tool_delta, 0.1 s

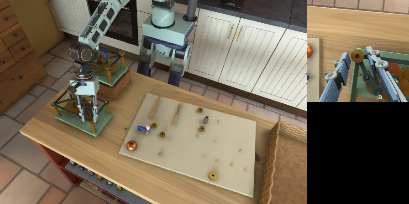R -265 742 524, -3 94 -35, -100 0 8, 37. Base. Camera 1703, 1 77 63, 100 -1 0

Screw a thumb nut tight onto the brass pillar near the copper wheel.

R501499500498500505478 B500500500
